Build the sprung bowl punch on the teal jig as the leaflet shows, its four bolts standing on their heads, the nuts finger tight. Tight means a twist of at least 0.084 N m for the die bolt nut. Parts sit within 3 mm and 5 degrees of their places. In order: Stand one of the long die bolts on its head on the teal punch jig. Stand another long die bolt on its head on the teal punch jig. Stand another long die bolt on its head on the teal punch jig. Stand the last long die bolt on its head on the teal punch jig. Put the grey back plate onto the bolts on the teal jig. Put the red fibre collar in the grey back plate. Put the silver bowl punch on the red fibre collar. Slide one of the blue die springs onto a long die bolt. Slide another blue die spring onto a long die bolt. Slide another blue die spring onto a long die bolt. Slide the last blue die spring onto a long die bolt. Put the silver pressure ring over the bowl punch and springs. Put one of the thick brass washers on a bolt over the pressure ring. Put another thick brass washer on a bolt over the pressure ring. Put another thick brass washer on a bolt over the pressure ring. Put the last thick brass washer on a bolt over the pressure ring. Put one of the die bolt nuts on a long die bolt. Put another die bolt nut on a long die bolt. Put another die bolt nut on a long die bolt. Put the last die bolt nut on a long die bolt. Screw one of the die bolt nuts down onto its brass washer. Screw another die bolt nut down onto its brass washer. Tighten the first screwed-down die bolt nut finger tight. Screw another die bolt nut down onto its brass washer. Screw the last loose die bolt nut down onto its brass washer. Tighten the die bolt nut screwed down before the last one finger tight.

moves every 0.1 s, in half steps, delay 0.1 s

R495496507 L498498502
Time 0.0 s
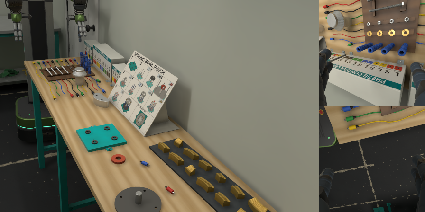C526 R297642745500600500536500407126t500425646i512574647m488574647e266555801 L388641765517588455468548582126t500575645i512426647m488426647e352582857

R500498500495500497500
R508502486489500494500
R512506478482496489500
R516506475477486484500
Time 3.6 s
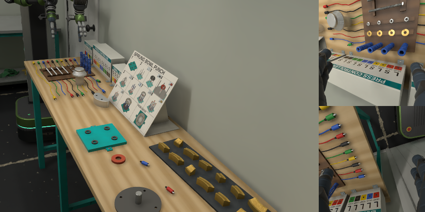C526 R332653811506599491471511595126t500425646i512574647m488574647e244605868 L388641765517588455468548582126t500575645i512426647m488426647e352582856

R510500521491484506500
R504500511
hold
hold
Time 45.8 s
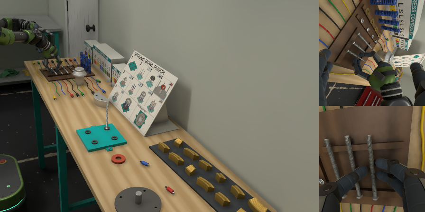C526 R353686728512599507416514448013t500484645i512515647m488515647e304606638 L334653756574561471559421484126t500575645i512426647m488426647e238609705

hold
Rt500504500i500496500m500496500
Ri500495500m500495500
Rt500505500i500495500m500495500
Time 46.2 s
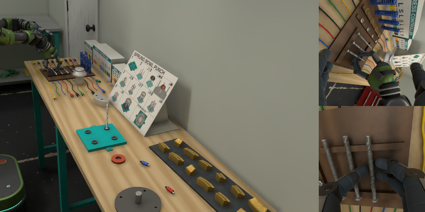C526 R353687728512599507416514448008t500487645i512512647m488512647e304606638 L334653756574561471559421484126t500575645i512426647m488426647e238609705

Rt500505500i500495500m500495500
Rt500499500i500497500m500495500
Rt500503498i500497498m500497498
Rt500510495i500492496m500493496
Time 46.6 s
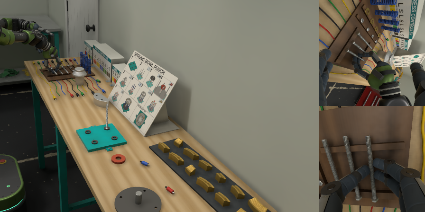C526 R353687728512599507416514448005t500487646i512509647m488509647e304606638 L334653756574561471559421484126t500575645i512426647m488426647e238609705

Rt500517492i500489495m500490495
Ri500489495m500489495
hold
hold
R500480498
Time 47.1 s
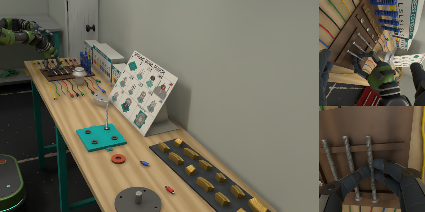C526 R353687728512599507416514448002t500490644i512509646m488509646e304606638 L334653756574561471559421484126t500575645i512426647m488426647e238609705

R497460496
R484436491
R470422481
R457414475
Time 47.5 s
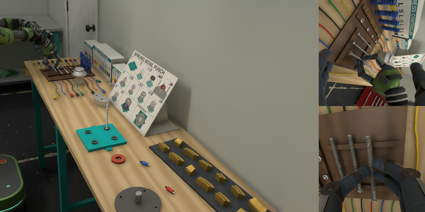C526 R351678727512599507416514448002t500490644i512509646m488509646e303607634 L334653756574561471559421484126t500575645i512426647m488426647e238609705

R456418471
R466432477
R477448486
R488470492500500502500
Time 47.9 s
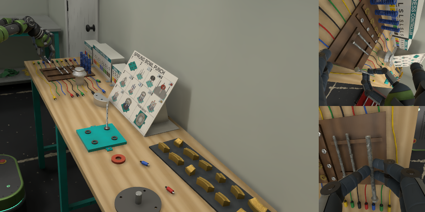C526 R345666723512599507416514448002t500490644i512509646m488509646e300608627 L334653756574561471559421484126t500575645i512426647m488426647e238609705

hold
hold
R500498498
hold
hold
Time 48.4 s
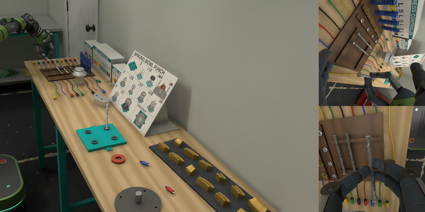C526 R344664723511599508416514448002t500490644i512509646m488509646e300608627 L334653756574561471559421484126t500575645i512426647m488426647e238609705

B500498500
B500494500
B501488500
B501481500
B501474500
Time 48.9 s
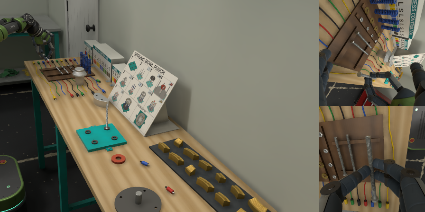C526 R346664721512599507416514448002t500490644i512509646m488509646e302608623 L336653754574561471559421484126t500575645i512426647m488426647e241609701

B501467499
B501461499
B502456499
B502451500
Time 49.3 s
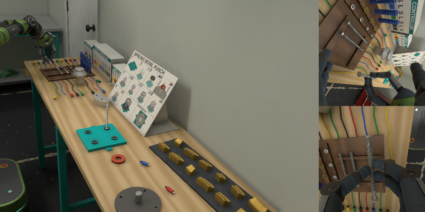C526 R354664708511599507416514448002t500490644i512509646m488509646e310608609 L344653741574561470559421484126t500575645i512426647m488426647e249609688

B502446500
B502441500
B502437499
B503433499
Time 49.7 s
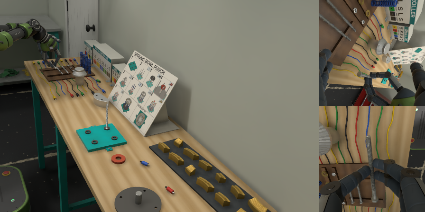C526 R366664689511599507416514448002t500490644i512509646m488509646e323608589 L356653722574561470559421484126t500575645i512426647m488426647e262609668

B503430499
B503428499
B502426499
B503425499
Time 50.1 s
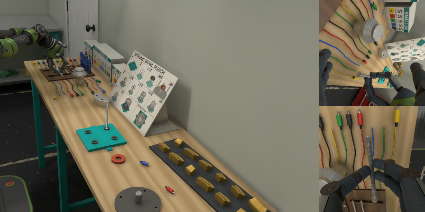C526 R382664663511599507416514448002t500490644i512509646m488509646e339608563 L372653696574561470559421483126t500575645i512426647m488426647e278609642

B503424499
B503424499
B503424499
B503426499
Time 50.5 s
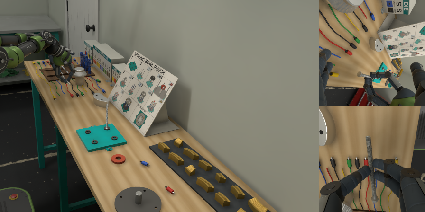C526 R399664636511599507415514448002t500490644i512509646m488509646e355608536 L389653669573561470559421483126t500575645i512426647m488426647e294609615

B503428499
Rt500513494i500488495m500488495 B502430500
B502432500
B502436499
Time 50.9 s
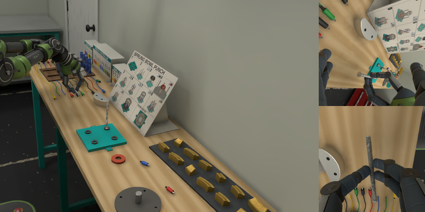C526 R415664610511599508415514449002t500490645i512509646m488509646e371608511 L405653643573561470559421483126t500575645i512426647m488426647e310609590

B502440499
B502445499
B502450500
B502455499
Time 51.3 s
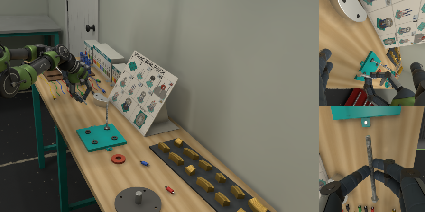C526 R428664588511599508415514449002t500490645i512509646m488509646e383608490 L418653621573561470559421483126t500575645i512426647m488426647e322609570

B502461500
B502467500
B501473500
B500479499
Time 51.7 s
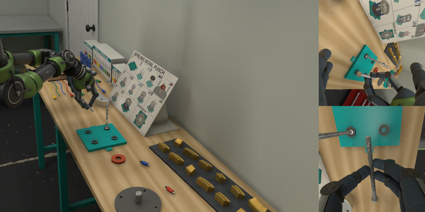C526 R436664575511599508415514449002t500490645i512509646m488509646e390608478 L426653608573561470559421483126t500575645i512426647m488426647e330609557

B500486500
B501493500
hold
hold
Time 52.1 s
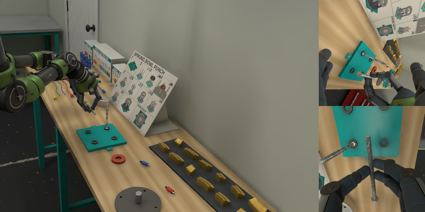C526 R439664570511599508415514449002t500490645i512509646m488509646e392608475 L429652603573561470559421483126t500575645i512426647m488426647e332609554

hold
hold
hold
hold
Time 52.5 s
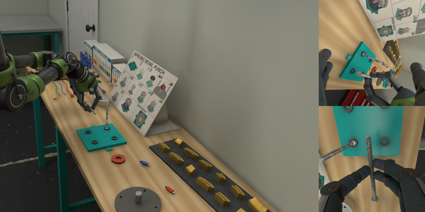C526 R438664571512599507415514449002t500490645i512509646m488509646e392608475 L429653604573561470559421483126t500575645i512426647m488426647e332609554

hold
hold
hold
R503494493503504506500
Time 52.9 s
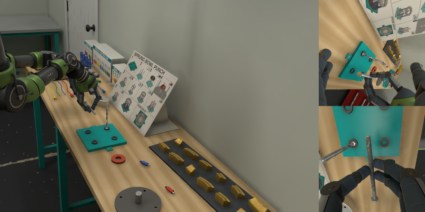C526 R438664571511599507415514449002t500490645i512509646m488509646e392608475 L429653604573561470559421483126t500575645i512426647m488426647e332609554

R506490487505508515500
R512486476509516527500
R517484469510522535500
R522482462514530544500
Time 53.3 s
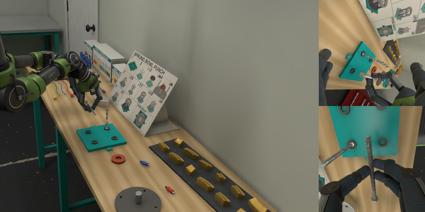C526 R440663568502599510411507454002t500490645i512509646m488509646e393608473 L429653604573561470559421483126t500575645i512426647m488426647e332609554

R525482459515534550500
R525482457516538556500
R525484459516540556500
R524486461516542556500
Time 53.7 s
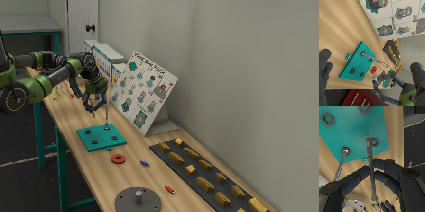C526 R443660562476595521406482472002t500490645i512509646m488509646e395608472 L429653604573561470559421483126t500575645i512426647m488426647e332609554

R522488464514544556500
R521488466514544556500
R519490468512546557500
R517492471511546555500
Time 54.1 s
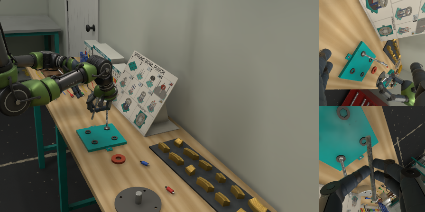C526 R446658557454580538412452494002t500490645i512509646m488509646e397608471 L429653604573561470559421483126t500575645i512426647m488426647e332609554

R515494471511546555500
R514494473511546555500
R514496475510546555500
R513496480509546553500
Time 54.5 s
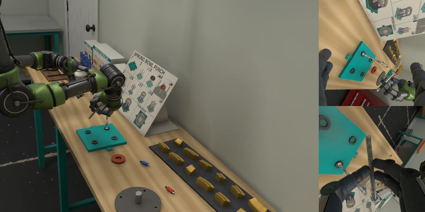C526 R449656553444559558433426511002t500490645i512509646m488509646e399608470 L429653604573561470559421483126t500575645i512426647m488426647e332609554

R511498480507546554500
R511498482507546554500
R509500484507544552500
R506500489506532537500
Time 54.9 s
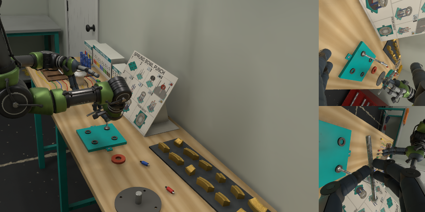C526 R451656550447538575465409521002t500490645i512509646m488509646e400608469 L429653604573561470559421483126t500575645i512426647m488426647e332609554

hold
R500498498
hold
hold
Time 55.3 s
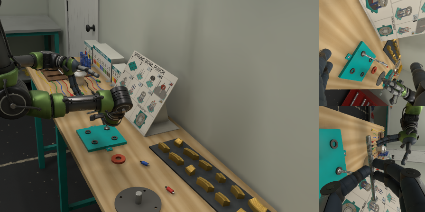C526 R452656549451530582479405522002t500490645i512509646m488509646e400608468 L429653604573561470559421483126t500575645i512426647m488426647e332609554

hold
R501500496503514518500
R505500493506530537500
R508502488507542552500
R508502490508546556500
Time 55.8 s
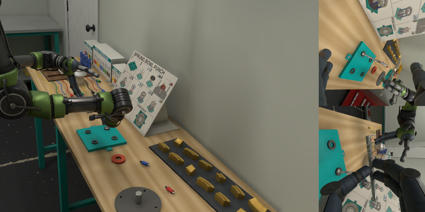C526 R453655549456523587493403522002t500490645i512509646m488509646e400608468 L429653604573561470559421483126t500575645i512426647m488426647e332609554

R509502492508546557500
R507504495508544557500
R510504496508544557500
R510506498510542557500
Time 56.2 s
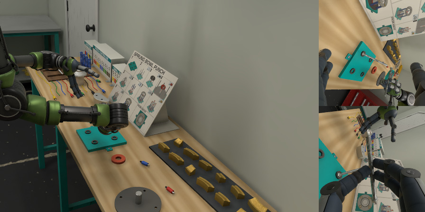C526 R455656548476507597531406514002t500490645i512509646m488509646e397609466 L429653604573561470559421483126t500575645i512426647m488426647e332609554

R508506501510542557500
R508506501510542559500
R511506502510542559500
R511508502512540559500
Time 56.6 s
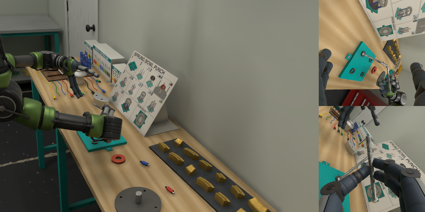C526 R458657549501497600563422497002t500490645i512509646m488509646e394609465 L429653604573561470559421483126t500575645i512426647m488426647e332609554

R511508506514540558500
R511508506514540560500
R514510508516538560500
R514512508516538560500
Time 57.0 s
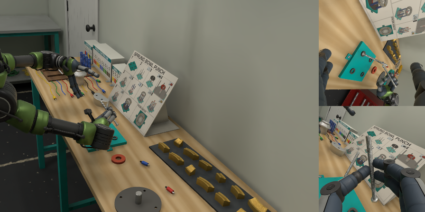C526 R461658550526494596582449475002t500490645i512509646m488509646e391609464 L429653604573561470559421483126t500575645i512426647m488426647e332609554

R516512509518536558500
R516514511518534556500
R514522510519530550500
R512530508517524542500
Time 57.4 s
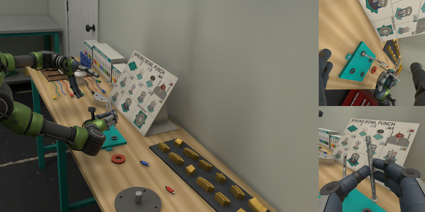C526 R464661551547497588587483453002t500490645i512509646m488509646e390609463 L429653604573561470559421483126t500575645i512426647m488426647e332609554

R509540505511516527500
R505542503507510515500
R502532500
hold
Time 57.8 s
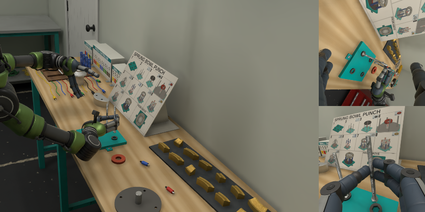C526 R466667552556500583583500444002t500490645i512509646m488509646e394609466 L429653604573561470559421483126t500575645i512426647m488426647e332609554

R498504498
hold
hold
hold
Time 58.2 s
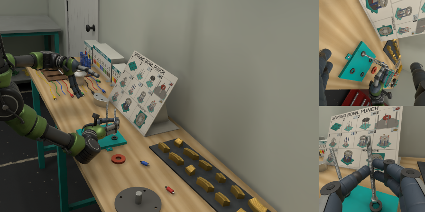C526 R466669552556500583583500444002t500490645i512509646m488509646e395609466 L429653604573561470559421483126t500575645i512426647m488426647e332609554

hold
R500502498498492500500
R501506496498482498500
R505510495500476498500
